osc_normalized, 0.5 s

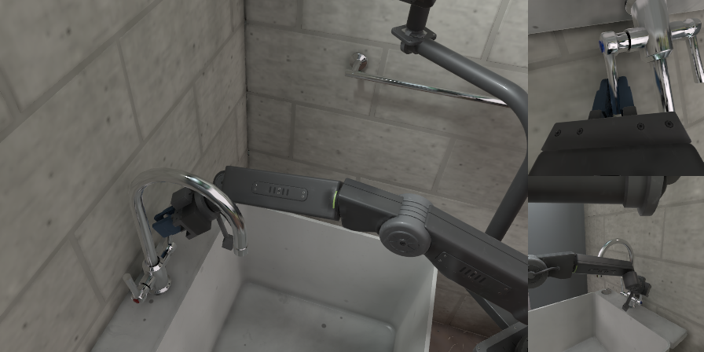R 518 -545 972, 79 -30 -53, 42 90 11, 13. Camera 601 86 1718, -31 -64 -71, -90 43 1

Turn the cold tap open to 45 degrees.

[-0.089, 0.094, -0.016, -0.316, -0.314, 0.010, 1.00]
